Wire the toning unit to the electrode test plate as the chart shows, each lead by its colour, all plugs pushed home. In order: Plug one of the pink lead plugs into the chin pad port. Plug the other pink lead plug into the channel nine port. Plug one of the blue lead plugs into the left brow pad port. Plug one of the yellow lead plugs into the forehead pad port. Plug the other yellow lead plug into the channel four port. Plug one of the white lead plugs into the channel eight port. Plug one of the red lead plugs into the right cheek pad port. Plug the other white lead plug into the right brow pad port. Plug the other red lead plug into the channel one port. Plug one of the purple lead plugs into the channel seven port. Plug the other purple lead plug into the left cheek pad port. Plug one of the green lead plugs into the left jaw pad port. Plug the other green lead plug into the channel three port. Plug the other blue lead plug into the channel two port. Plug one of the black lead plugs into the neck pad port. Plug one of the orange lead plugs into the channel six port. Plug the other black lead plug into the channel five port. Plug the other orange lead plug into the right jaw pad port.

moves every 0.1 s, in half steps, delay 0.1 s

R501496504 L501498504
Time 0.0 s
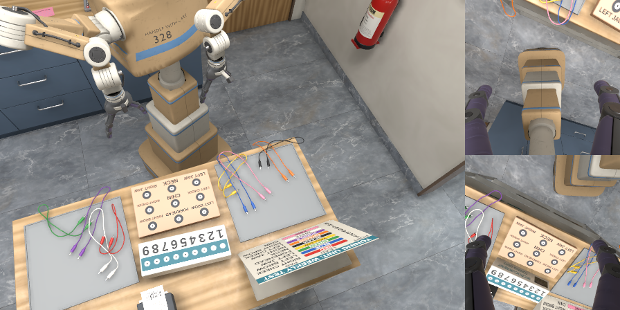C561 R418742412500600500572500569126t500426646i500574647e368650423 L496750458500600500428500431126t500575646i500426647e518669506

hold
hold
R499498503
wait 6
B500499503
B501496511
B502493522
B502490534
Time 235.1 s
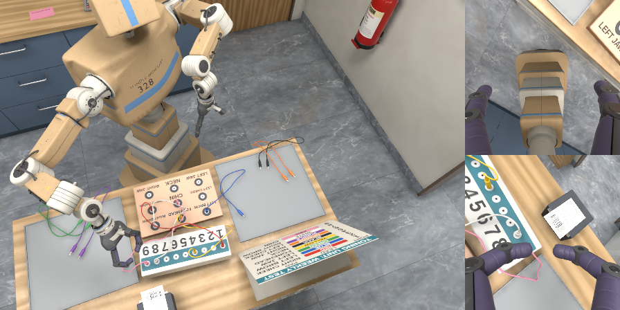C561 R430777306543581460470471409023t500480630i500520631e356734358 L486781442500600500450500414126t500575646i500426647e495699494

R386536531488454564500e468430517
R389534532492452556500e466404528
R386534531495448554500e469410533
R388534530499446552500
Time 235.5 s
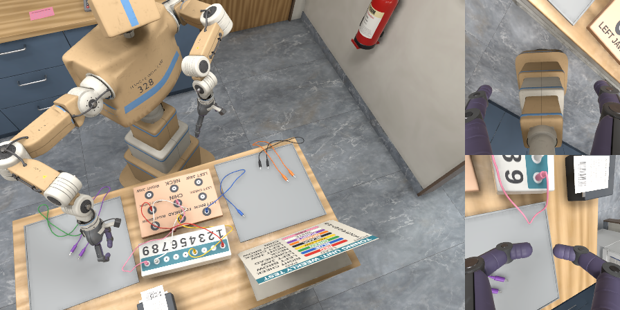C561 R405785311517591462518460410023t500480630i500520631e348718363 L486781442500600500450500414126t500575646i500426647e495700494

R391534528501446548500
R394534528503446544500
R394534528505446540500
R394534528507446539500
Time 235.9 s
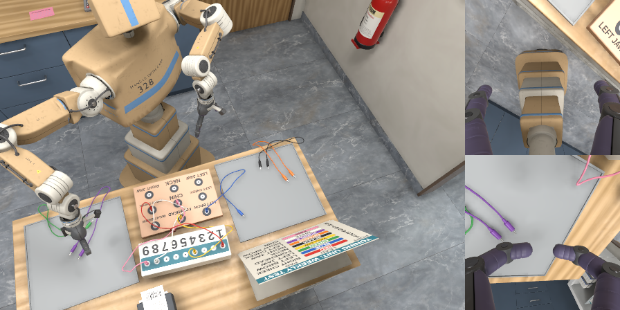C561 R381794317499594466564475428023t500480630i500520631e343705370 L486781442500600500450500414126t500575646i500426647e495700494

R406538525509448535500
R422542521507454529500
R450544515506468520500
R475542510503482512500
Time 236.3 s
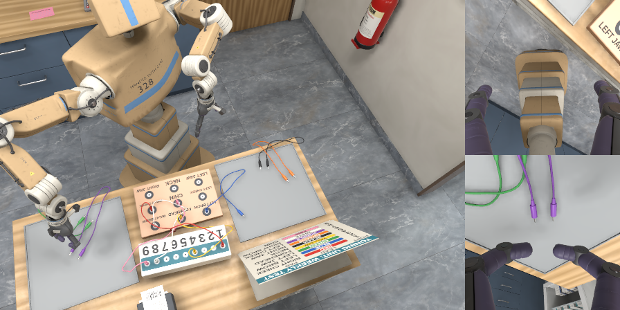C561 R362803322489595470589496455023t500480630i500520631e341701373 L486781442500600500450500414126t500575646i500426647e495700494

R492526506
hold
R498496504500500500500
hold
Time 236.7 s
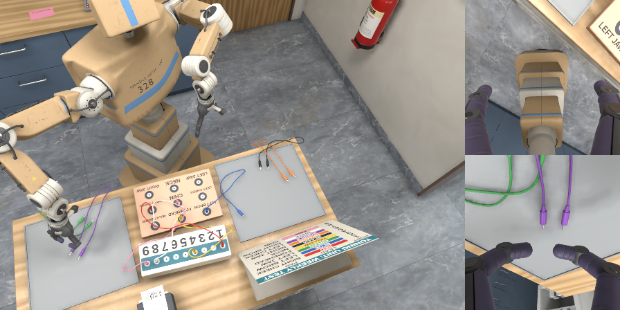C561 R361808322487595470592500460023t500480630i500520631e341703372 L486781442500600500450500414126t500575646i500426647e495700494

hold
R501498502
hold
R499510503
R498532501500498500500
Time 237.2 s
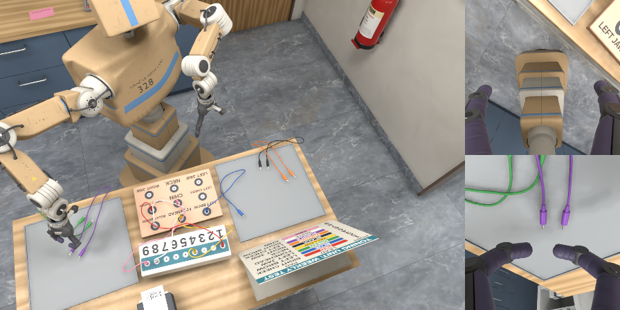C561 R361808322487595470592500460023t500480630i500520631e341704372 L486781442500600500450500414126t500575646i500426647e495700494

R499548498500496500500
R500556500
R497552502497498499500
R493544504
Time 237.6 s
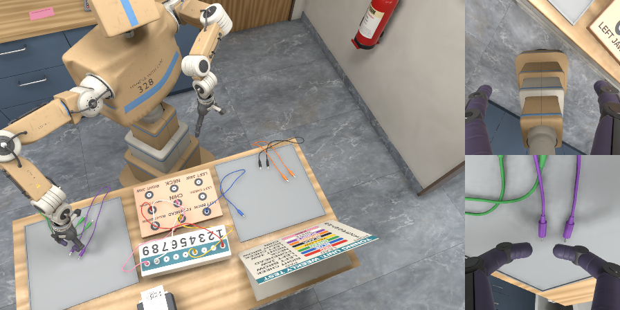C561 R360818322487595471592500462023t500480630i500520631e343710368 L486781442500600500450500414126t500575646i500426647e495700494

R490532510
R487520509
R488512508t500506499i500496500
Rt500506500
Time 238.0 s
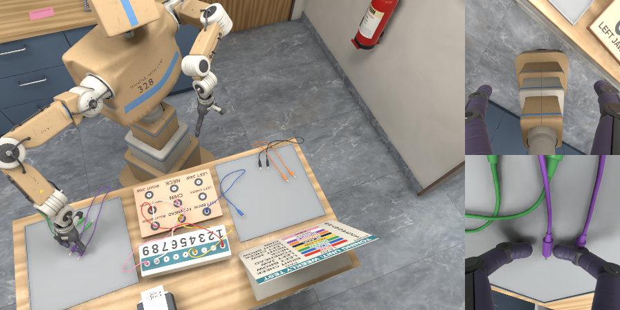C561 R359825322488594469592499462023t500480630i500519630e343714367 L486781442500600500450500414126t500575646i500426647e495700495

R496508505t500505500
Rt500503500i500497502
Ri500496501
Rt500502501i500496501
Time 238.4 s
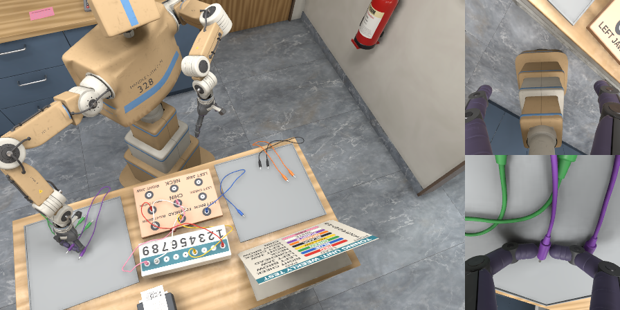C561 R357827323488594469593500462011t500487629i500515630e343714366 L486781442500600500450500414126t500575646i500426647e494700494

Rt500500499i500497499
Rt500505496i500490494
Rt500510493i500483488
Rt500512493i500482488
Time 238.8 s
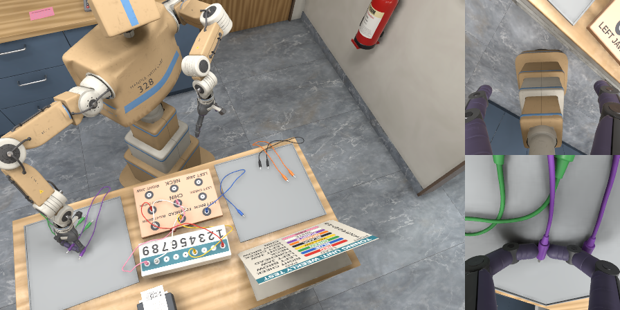C561 R358827322488594469593500462008t500488628i500512629e343714366 L486781442500600500450500414126t500575646i500426647e495700494

Rt500512493i500482489
hold
Rt500512493i500481489
hold
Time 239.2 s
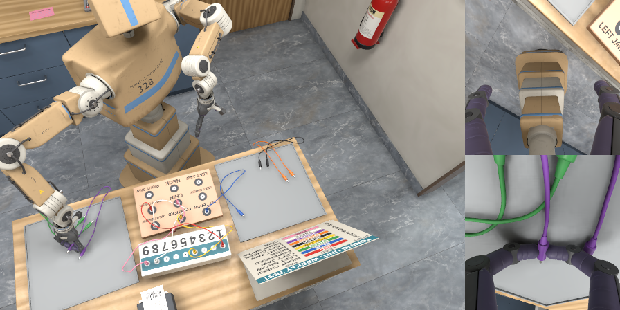C561 R357827323487594469593500462006t500488628i500511628e343714366 L486781442500600500450500414126t500575646i500426647e495700494

hold
R501472502501500497500
R501442502498502494500
R498416504492506484500t500510494i500486492
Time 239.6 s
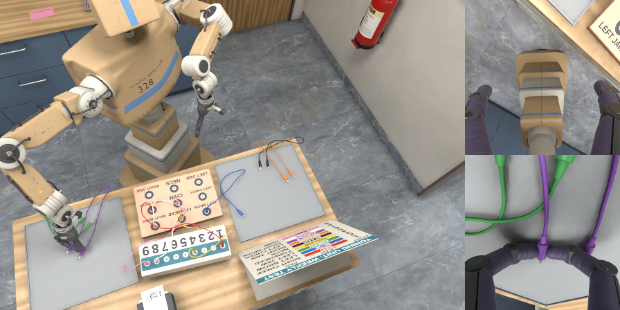C561 R358825322488595470593499462006t500488629i500511629e343713367 L486781442500600500450500414126t500575646i500426647e495700494

R496402505486510476500t500507496i500489495
R496388505484512470500t500509495i500487493
R499380503486512466500t500510494i500485491
R516384502490510463500t500512492i500483489
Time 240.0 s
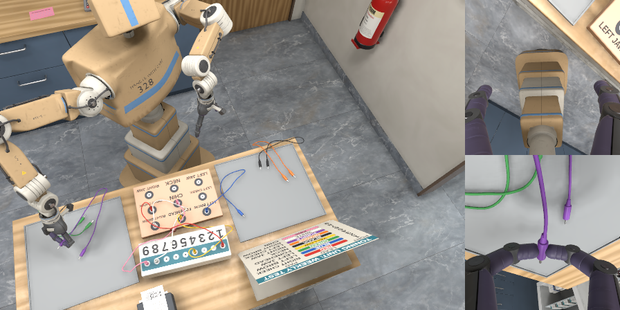C561 R358805323501592461588481457006t500488629i500511629e337697380 L486781442500600500450500414126t500575646i500426647e495700495

R538394499494510463500t500513491i500481487
R568422493498510465500i500481488
R594452489503508464500t500514491i500480487
R609478486509508463500
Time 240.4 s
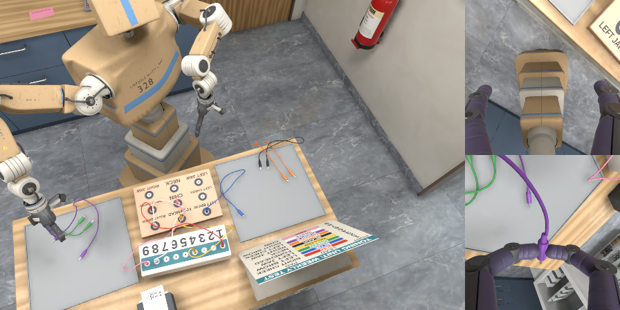C561 R367783322521587456576457452005t500489629i500511629e332688394 L486781442500600500450500414126t500575646i500426647e495700494

R611490485513508462500
R612496487517510462500
R611496490522510458500
R610496488529510457500
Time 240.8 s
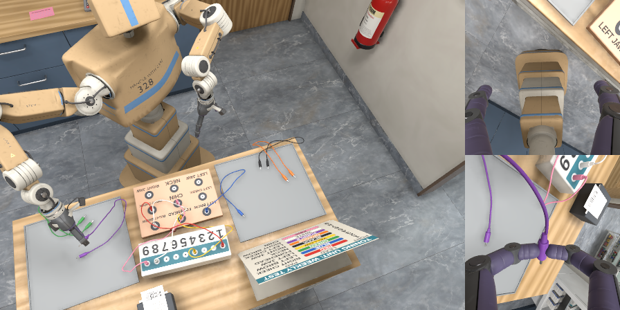C561 R391781318542582462558443442005t500489629i500511630e333695385 L486781442500600500450500414126t500575646i500426647e495700494

R612498487532508454500
R614498486536508454500
R614498486541510453500
R612498487545510453500
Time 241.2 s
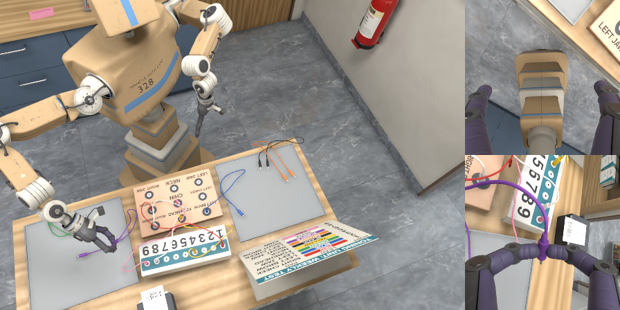C561 R417781315566572477534445424005t500489629i500511630e337710373 L486781442500600500450500414126t500575646i500426647e495700494

R610502488548508453500
R605512487549508455500
R599526489551506454500
R574548491549504458500
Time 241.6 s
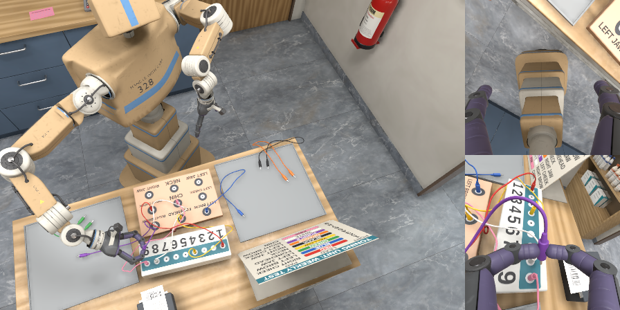C561 R442782311586550495513468406005t500489629i500511630e349728361 L486781442500600500450500414126t500575646i500426647e495700495

R548568496543504464500
R520568501531504474500
R501554504517504486500
R496530505507502493500
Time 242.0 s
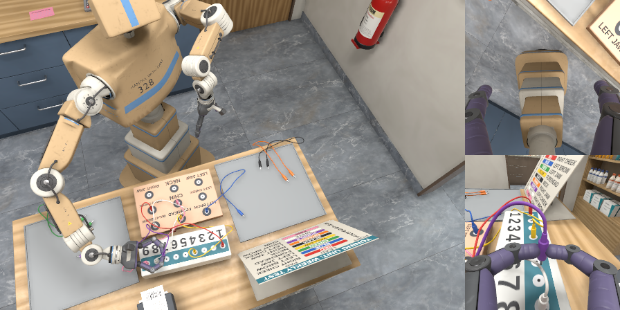C561 R454794310596526506507497400005t500489629i500511630e364748358 L486781442500600500450500414126t500575646i500426647e495700495

Rt500512492i500481489
Rt500508495i500487493
Rt500506497i500491496
hold
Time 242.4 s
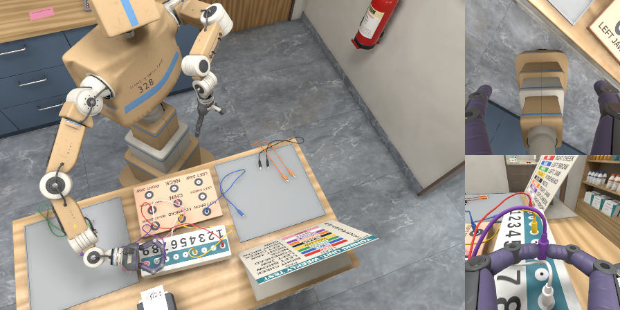C561 R454798310597523506506501400005t500489629i500511630e366753359 L486781442500600500450500414126t500575646i500426647e495699495

Rt500506496
Ri500489494
R498494504
hold
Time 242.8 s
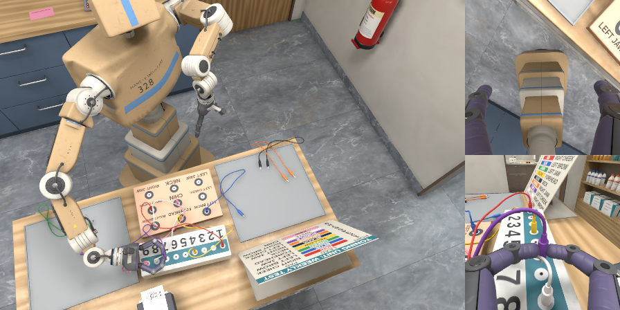C561 R454798310597523506506501400006t500489630i500511630e366753359 L486781442500600500450500414126t500575646i500426647e495700495

R498496504
hold
hold
R498504504497500502500
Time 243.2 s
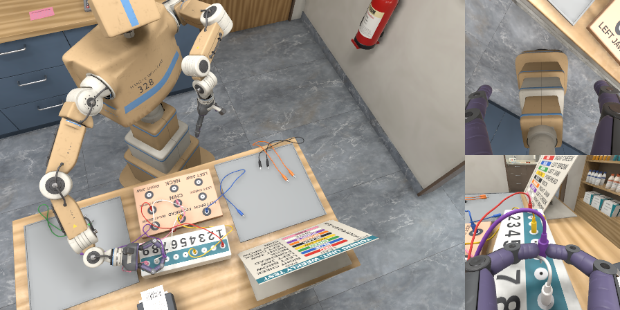C561 R454798310597523506506500400006t500489630i500511630e366753359 L486781442500600500450500414126t500575646i500426647e495700495

R498514504494500506500
R501516504493500507500
R499518506494500506500
R499512506
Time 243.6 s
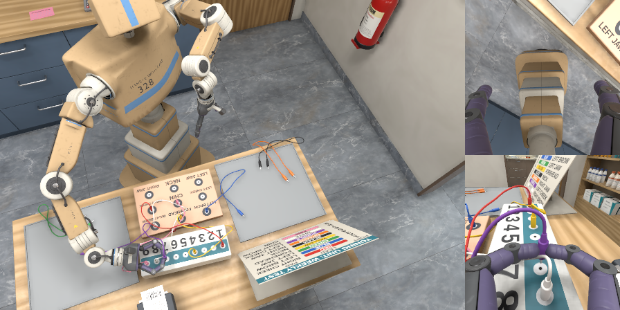C561 R454801310596526505506497400006t500489630i500511630e366753359 L486781442500600500450500414126t500575646i500426647e495700495

R499508506498500501500
R501504504
R499504503
R498504504
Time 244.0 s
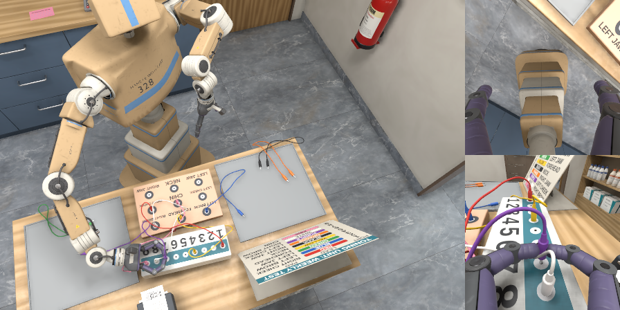C561 R454804310596527505506496400006t500489630i500511630e368754359 L486781442500600500450500414126t500575646i500426647e495700495

R498504504
Rt500508496i500488494
Rt500509495i500486492
Rt500510494i500484491
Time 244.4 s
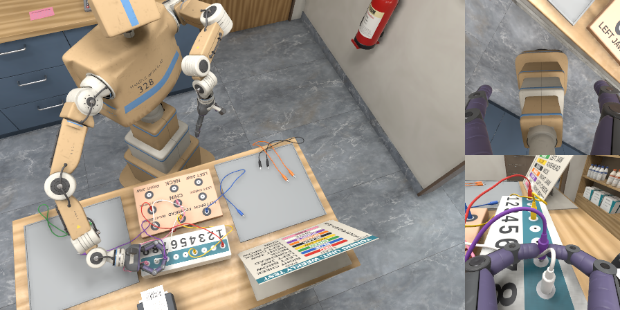C561 R454805310596527505506496400006t500489630i500511630e368755359 L486781442500600500450500414126t500575646i500426647e495700494

Rt500512493i500482489
R499502506t500514491i500479486
R499510506i500478485
R498518504t500514490
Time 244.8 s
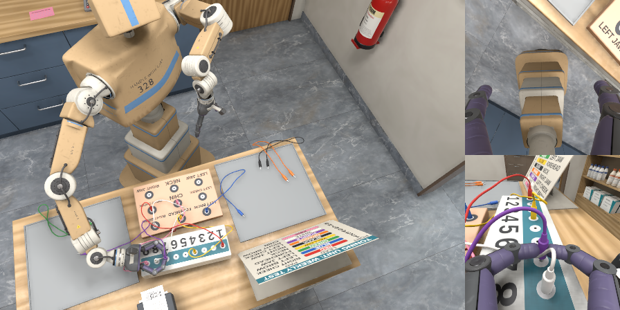C561 R454806310596527505506496400006t500489630i500511630e368755359 L486781442500600500450500414126t500575646i500426647e495700494

R498518504
R498518504
R498516504
hold
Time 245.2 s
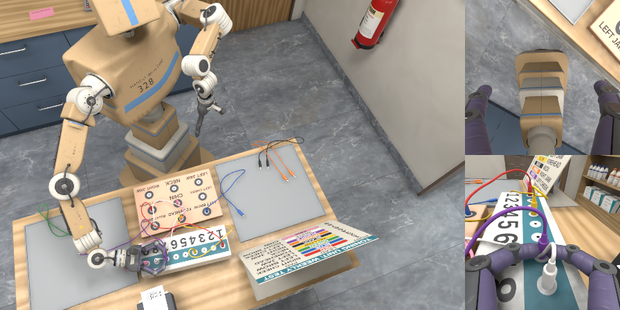C561 R454808310596527505506495400005t500489630i500511630e371758360 L486781442500600500450500414126t500575646i500426647e495700494

R498500504
R498494504
R498492504
hold
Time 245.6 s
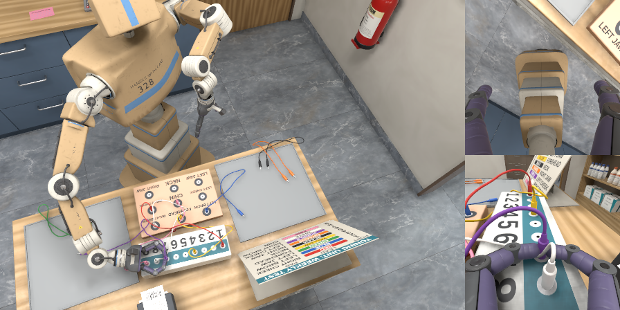C561 R454808310596528505506496400005t500489630i500511630e370757359 L486781441500600500450500414126t500575646i500426647e494700494

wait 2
Rt500510493i500484490
R498496504t500500498i500497497
Rt500494500i500506500
R499496506t500493500i500508500
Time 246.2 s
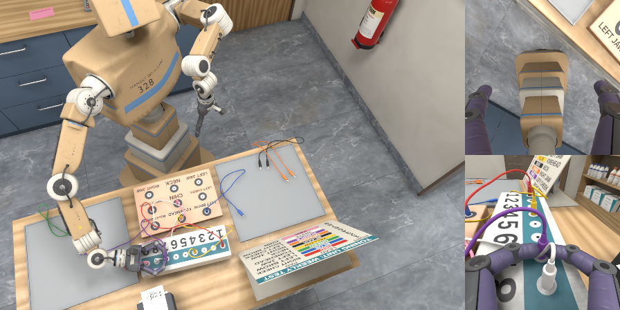C561 R454808310596527505506496400006t500488630i500510630e370757359 L486781442500600500450500414126t500575646i500426647e495699495

Rt500494501i500508501
Rt500496501i500504501
Ri500501500
Rt500498500i500499500
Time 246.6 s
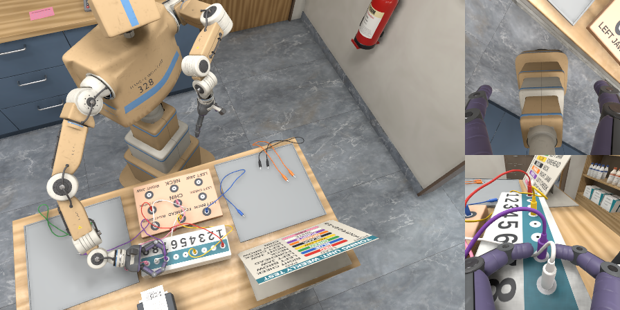C561 R454808310596527505506496400021t500481630i500518631e370757359 L486781442500600500450500414126t500575646i500426647e495700495

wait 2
Rt500500501
hold
Rt500487501i500513500
Rt500478505i500518505
Rt500477505
Rt500488503
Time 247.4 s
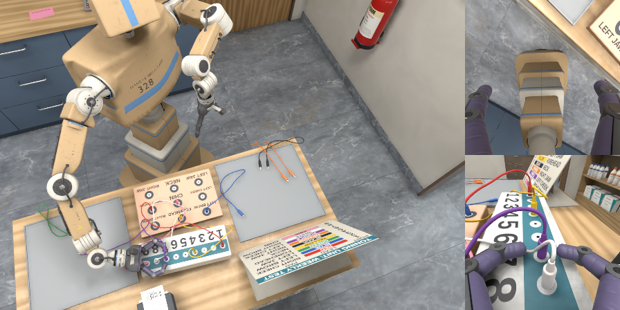C561 R454808310596527505506496400042t500468632i500527632e370757359 L486781442500600500450500414126t500575646i500426647e495700495

Rt500501501
Rt500507499
hold
Rt500503500
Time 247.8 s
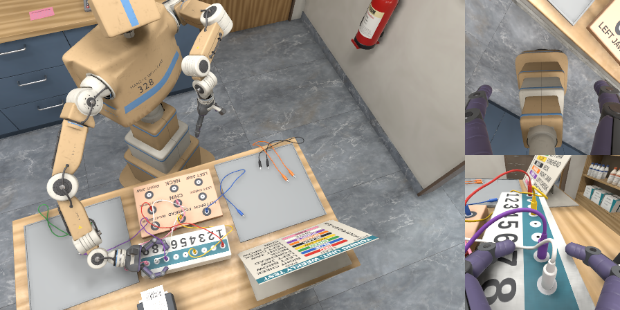C561 R454808310596527505506496400058t500461635i500535635e370757359 L486781442500600500450500414126t500575646i500426647e495700495

hold
hold
R496490505
R493482504
R489472502
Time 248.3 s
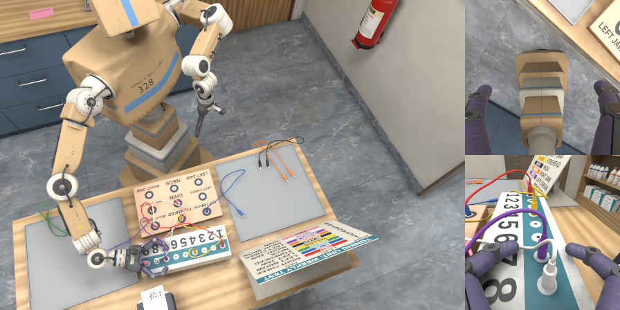C561 R453807310596527505506496400055t500464635i500535635e369756359 L486781442500600500450500414126t500575646i500426647e495700495

R485464503
R481458503
R473454504
R463458503e464480507
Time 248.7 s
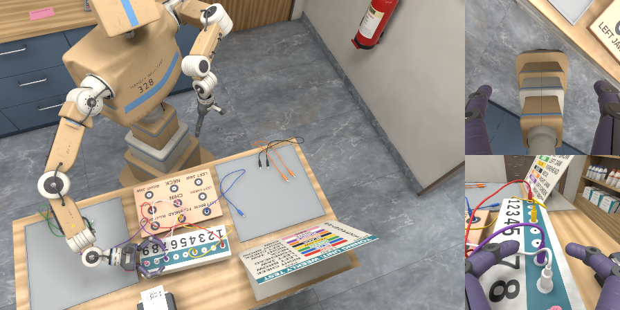C561 R451801310596528504506496400055t500464635i500535635e364751359 L486781442500600500450500414126t500575646i500426647e495700495

R452464501e463486510
R442470503e465484509
R438470501e468484510
R441474502e474484508
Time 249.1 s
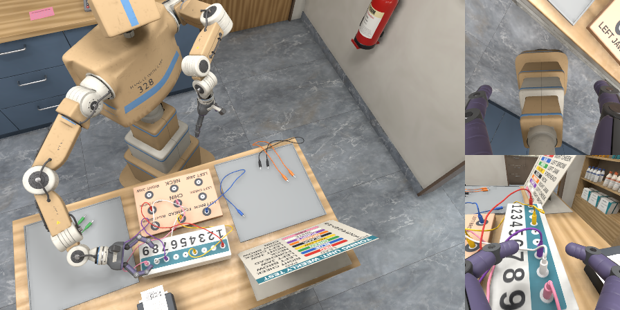C561 R441794309596528504506496400055t500464635i500535635e355746360 L486781442500600500450500414126t500575646i500426647e495700495

R449482503e480488506
R470488506
R487492506
hold
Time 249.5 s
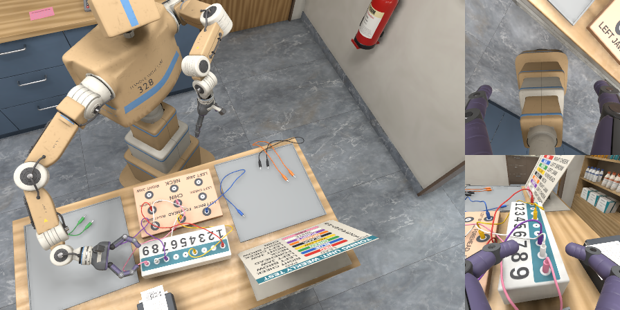C561 R431791308596528505506496400055t500464635i500535635e350743362 L486781442500600500450500414126t500575646i500426647e495700495

hold
hold
hold
R498494508
R497494509
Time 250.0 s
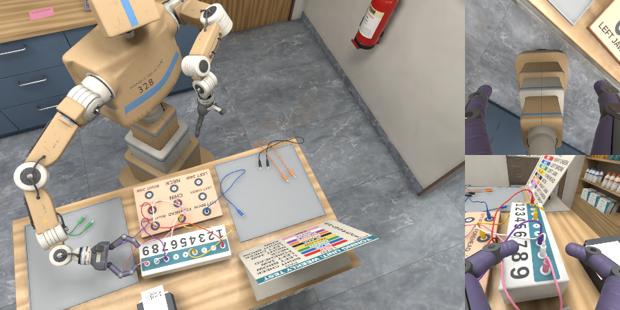C561 R431790308596527505506496400055t500464635i500535635e350743362 L486781442500600500450500414126t500575646i500426647e495700495

hold
hold
hold
hold
R477486494495502513500t500511495i500489495
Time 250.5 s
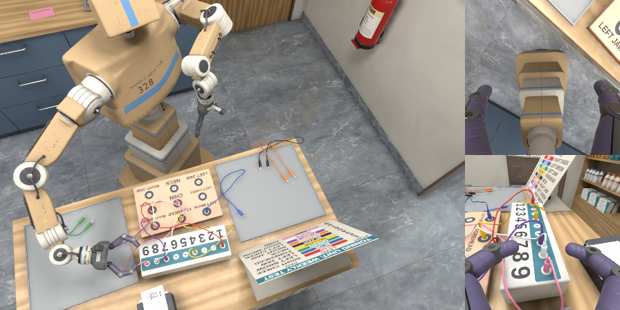C561 R431790309596527505506496400055t500464635i500535635e350743362 L486781442500600500450500414126t500575646i500426647e495700495

R460480484492502524500
R469484490493500522500t500509496i500490496
R479490495495500513500i500493499
R481492496497500509500i500495500
